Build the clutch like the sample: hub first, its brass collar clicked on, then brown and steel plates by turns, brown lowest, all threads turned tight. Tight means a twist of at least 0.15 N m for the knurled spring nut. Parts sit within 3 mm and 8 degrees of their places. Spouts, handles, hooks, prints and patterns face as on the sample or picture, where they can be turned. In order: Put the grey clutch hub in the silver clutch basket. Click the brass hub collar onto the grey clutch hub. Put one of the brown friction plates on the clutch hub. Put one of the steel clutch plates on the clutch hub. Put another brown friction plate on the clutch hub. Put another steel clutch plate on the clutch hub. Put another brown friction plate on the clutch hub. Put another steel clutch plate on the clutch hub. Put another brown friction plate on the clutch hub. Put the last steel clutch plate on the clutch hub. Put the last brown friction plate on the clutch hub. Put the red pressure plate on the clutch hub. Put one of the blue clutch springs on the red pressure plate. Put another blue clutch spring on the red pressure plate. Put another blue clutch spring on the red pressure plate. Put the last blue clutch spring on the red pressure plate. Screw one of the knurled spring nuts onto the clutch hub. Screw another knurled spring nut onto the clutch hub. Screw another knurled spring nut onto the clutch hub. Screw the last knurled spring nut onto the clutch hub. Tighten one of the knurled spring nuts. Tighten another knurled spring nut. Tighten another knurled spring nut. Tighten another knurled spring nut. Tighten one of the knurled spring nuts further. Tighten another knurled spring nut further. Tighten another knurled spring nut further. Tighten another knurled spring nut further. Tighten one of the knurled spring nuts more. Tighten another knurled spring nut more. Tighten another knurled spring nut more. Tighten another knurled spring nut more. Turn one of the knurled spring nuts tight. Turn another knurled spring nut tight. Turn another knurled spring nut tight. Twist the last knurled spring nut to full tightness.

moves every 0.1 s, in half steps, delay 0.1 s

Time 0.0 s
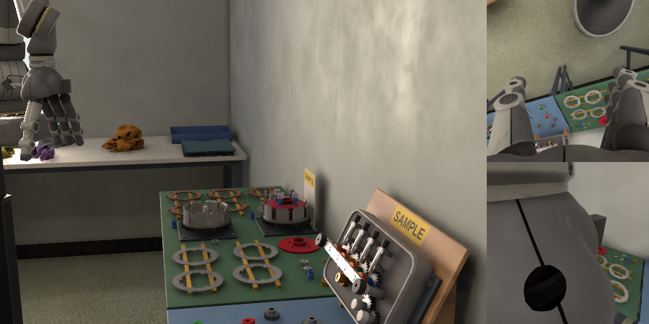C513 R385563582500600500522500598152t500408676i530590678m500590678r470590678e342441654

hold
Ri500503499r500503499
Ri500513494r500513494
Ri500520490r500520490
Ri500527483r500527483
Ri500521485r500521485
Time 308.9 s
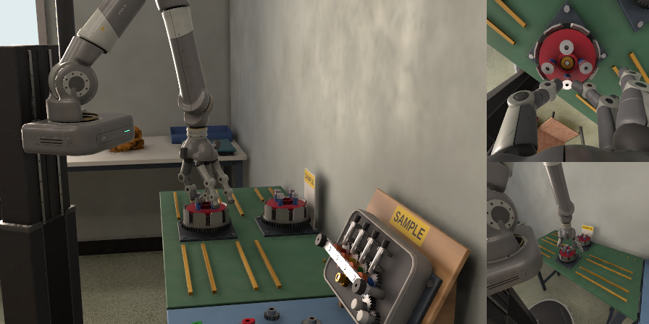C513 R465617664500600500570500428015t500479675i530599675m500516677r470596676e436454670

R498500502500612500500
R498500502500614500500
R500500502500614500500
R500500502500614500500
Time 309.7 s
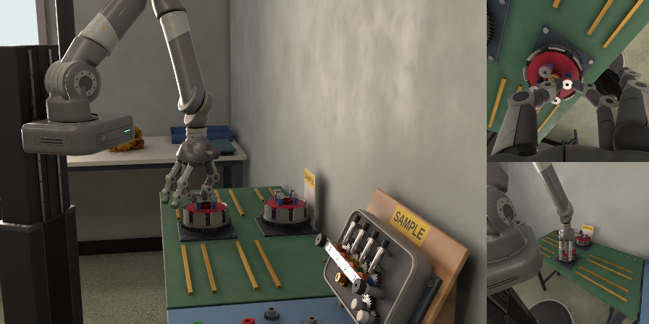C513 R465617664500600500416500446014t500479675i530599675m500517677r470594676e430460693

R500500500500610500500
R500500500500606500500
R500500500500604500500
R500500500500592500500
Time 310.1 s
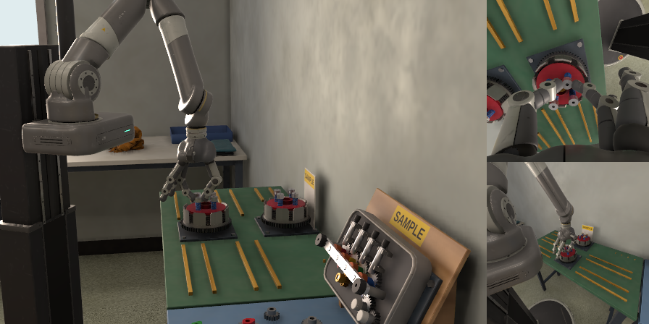C513 R465617664500600500402500519014t500479675i530599675m500516677r470594676e427466704

R498500500500578500500
R498500498500550500500
hold
hold
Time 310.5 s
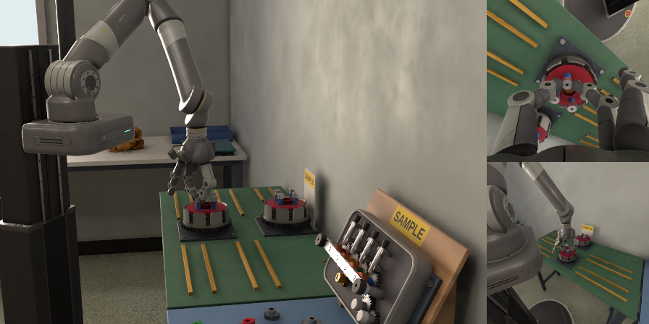C513 R465617664500600500436500577014t500479675i530599675m500516677r470594676e425471711

R498500498500502500500t500511496m500481492
R498500500500506500500t500505498m500491497
R498498498500506500500t500499500m500501500
R498498498500504500500t500499500m500502500
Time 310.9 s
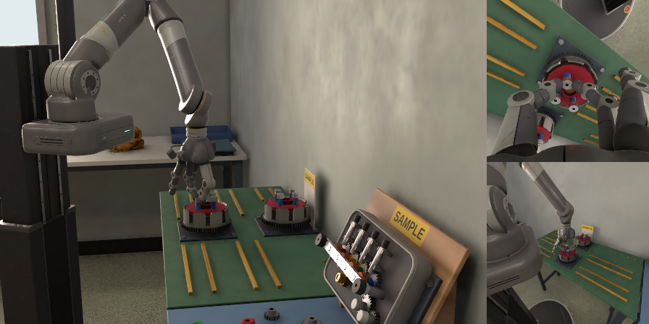C513 R465617664500600500439500579015t500478675i530599675m500516677r470594676e425471711

R498496498t500498500m500503500
R500492500500492500500t500496500m500503500
R500486500500468500500t500494500i500510494m500506500r500511495
R500484500500440500500t500496500i500515491m500506500r500520489
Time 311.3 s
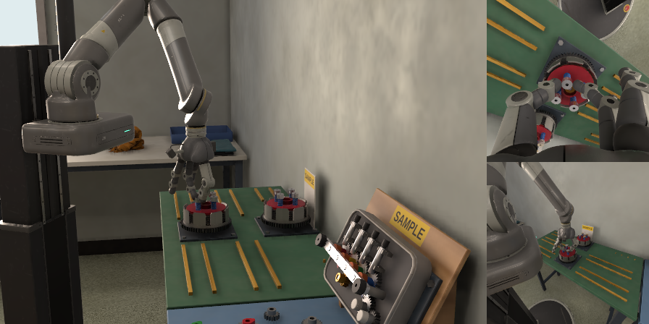C513 R465617664500600500439500580020t500476676i530599675m500519678r470594676e424470711

R500486500500414500500t500498500i500519487r500517490
R500488498498396500500r500515490
R500492500498388500500i500510492r500511492
R500498502500388500500i500507494r500509494
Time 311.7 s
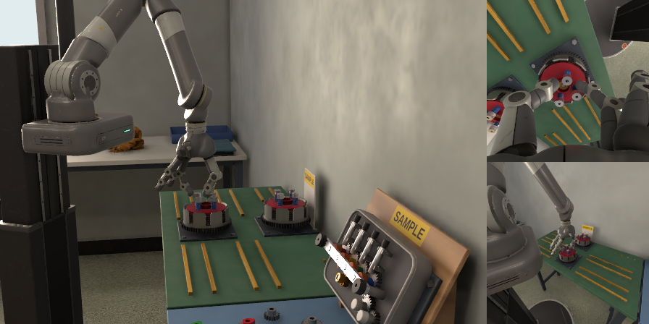C513 R465613664500600500404500528030t500472676i530617663m500525678r470614665e424463702

R500500504500388500500r500507495
R500500504500388500500
R499498508500388500500t500503499i500501499m500495499r500500499
R499498508500386500500t500502500i500503497m500499500r500501499
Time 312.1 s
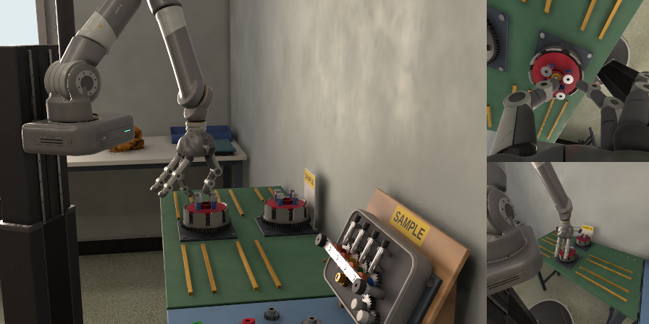C513 R465613665500600500417500444031t500472676i530622659m500526678r470624658e426456690

R499500510500388500500t500504499i500502498m500494498r500501499
R499500512500388500500t500499500i500503497m500501500r500504497
R499500512500388500500t500499501i500505496m500502501r500504496
R499500514500388500500t500499501r500503497
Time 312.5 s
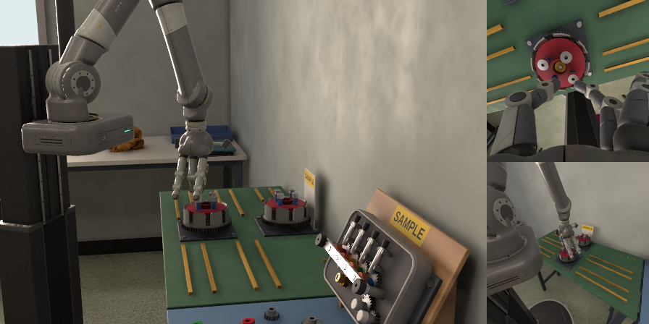C513 R465613667501600500491500400024t500474675i530621660m500522677r470622659e428453681

R499500514500388500500i500503497r500501499
R499498514500388500500
R497498514500388502500
R497500512500390502500
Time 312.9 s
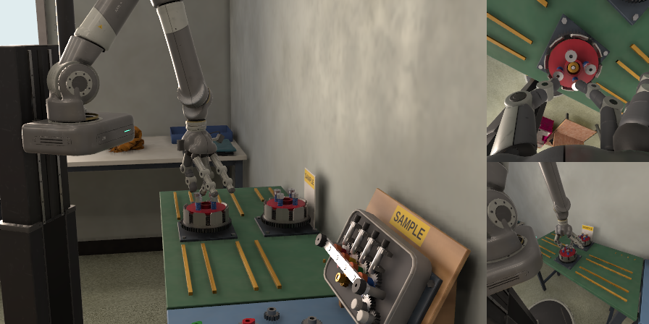C513 R465613670501600500571500430028t500473676i530625657m500524678r470625657e430451673

R499500512500388500500
R499500512500388500500
R497500512500388500500
R499500510500388500500
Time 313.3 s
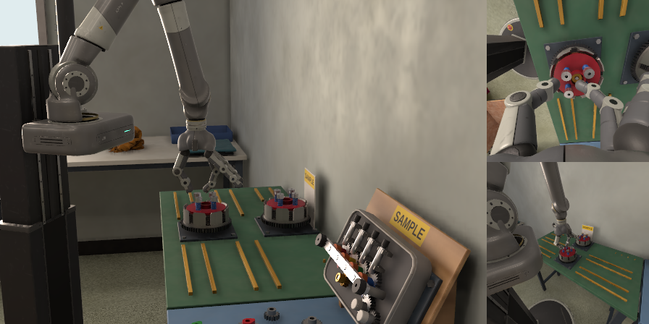C513 R464613673500600500600500510028t500473676i530625657m500525678r470625657e432451668

R499500508500388500500
R499500506500390500500
R498500504500390500500
R498500502500388500500e506502477
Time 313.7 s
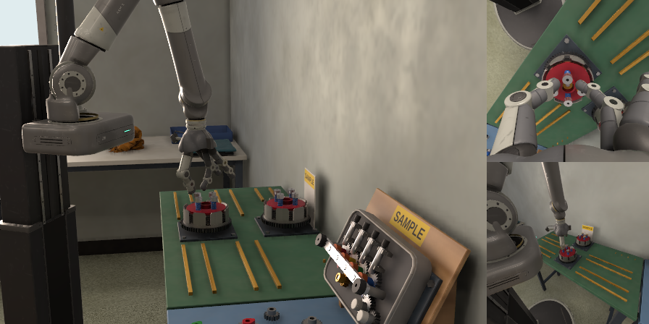C513 R464613675500600500556500583028t500473676i530625657m500525678r470625657e433451662

R498500500500388500500
R498500500500388500500
R500506500500388500500
R500514500500392500500
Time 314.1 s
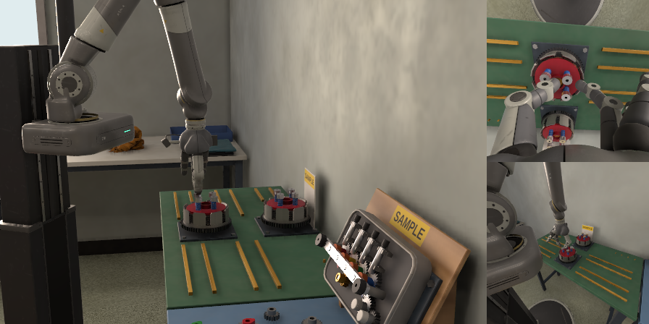C513 R464613676500600500472500596028t500473676i530625657m500525678r470625657e435451656

R500518500500408500500
R500520500500430500500
R498512500500462500500
R500504500
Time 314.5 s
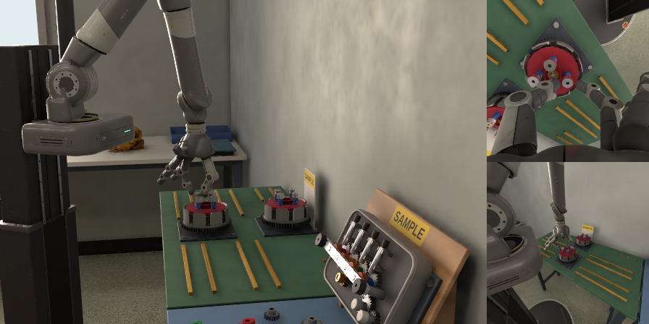C513 R464617676500600500416500554028t500473676i530625657m500525678r470625657e441455651

hold
hold
Rt500505500m500496500
R498498498m500495500
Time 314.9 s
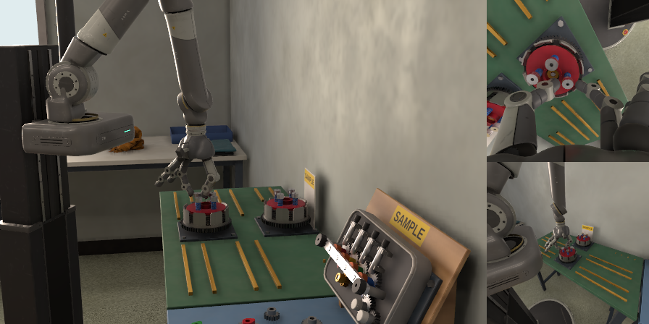C513 R464617676500600500413500550028t500473676i530625657m500524678r470625657e441455651

R498498498500502500500t500505500m500495500
R500500500500508500500t500505500m500495500
R500500500500530500500t500501500m500495500
R500500500500558500500t500504499i500499501m500495498r500499501
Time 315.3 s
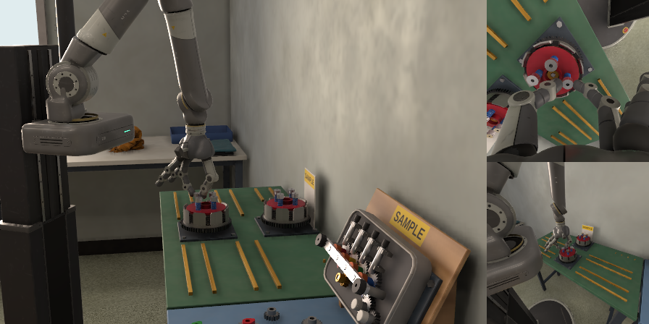C513 R464617676500600500417500555018t500478676i530625657m500519678r470625657e441455651

R500500500500584500500t500509496i500493506m500487494r500494505
R500500500500602500500t500514494m500480491r500493506
R500500500500608500500t500514494i500492506m500480491r500492506
R500500500500608500500t500515494i500492506m500479491r500492506
